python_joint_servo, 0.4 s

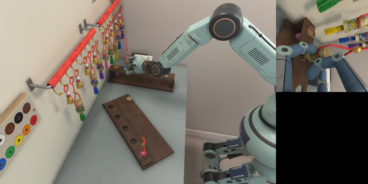R joints 9 40 98 32 -41 37, 686 -210 909, 81 -49 -33, -24 -78 57, 27, tips 0 -21 136, -18 -11 95, -18 13 148. Torso joints 210. Base. Camera 418 679 1564, 16 -70 -69, -97 -23 0
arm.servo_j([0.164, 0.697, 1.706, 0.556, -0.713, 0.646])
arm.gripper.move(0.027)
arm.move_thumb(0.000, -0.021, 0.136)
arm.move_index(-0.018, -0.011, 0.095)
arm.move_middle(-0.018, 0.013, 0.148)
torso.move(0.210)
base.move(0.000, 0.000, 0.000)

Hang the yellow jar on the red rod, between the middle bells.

arm.servo_j([0.154, 0.556, 1.727, 0.635, -0.615, 0.540])
arm.gripper.move(0.012)
arm.move_thumb(0.000, -0.019, 0.135)
arm.move_middle(-0.015, 0.008, 0.146)
